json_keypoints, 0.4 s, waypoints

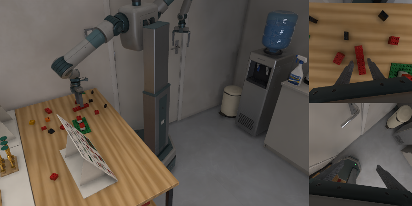R -43 -538 326, 0 0 -100, -95 -31 0, 128. L 333 420 43, 0 0 -100, -96 27 0, 54. Base. Camera -1020 1406 1030, 46 -71 -53, -84 -55 0
{"right": {"points": [-43.0, -537.9, 446.1, 27.8, -515.0, 326.4, -113.0, -560.5, 325.8]}, "left": {"points": [333.0, 420.0, 162.9, 296.8, 430.0, 43.0, 368.4, 409.8, 42.8]}, "base": [0.0, 0.0, 0.000]}

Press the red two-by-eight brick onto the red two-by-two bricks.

{"right": {"points": [-42.7, -537.6, 446.4, 27.2, -514.1, 326.2, -113.5, -560.2, 326.6]}, "left": {"points": [332.5, 419.7, 151.8, 296.5, 429.6, 31.9, 368.1, 409.5, 31.8]}, "base": [0.5, -0.3, 0.000]}
